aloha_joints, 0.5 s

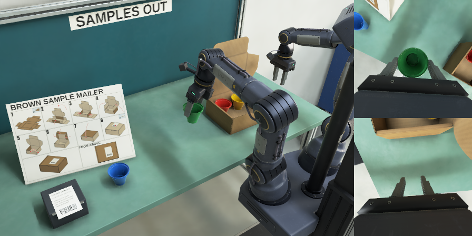R joints -14 14 -11 92 -18 76 -81, 440 -253 142, 0 0 -100, 100 -1 0, 40. L joints -1 -13 4 102 -27 79 29, 347 317 232, 24 11 -97, 42 -91 0, 77. Torso joints 425. Base. Camera -478 917 923, 68 -44 -59, -53 -85 2
[-0.019, -0.233, 0.069, 1.786, -0.464, 1.385, 0.512, 0.70, -0.247, 0.245, -0.193, 1.605, -0.313, 1.329, -1.421, 0.36, 0.425, 0.000, 0.000, 0.000]

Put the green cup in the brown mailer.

[-0.182, -0.021, 0.404, 1.678, -0.501, 1.537, 1.002, 0.66, -0.247, 0.245, -0.193, 1.605, -0.313, 1.329, -1.422, 0.36, 0.425, 0.000, 0.000, 0.000]
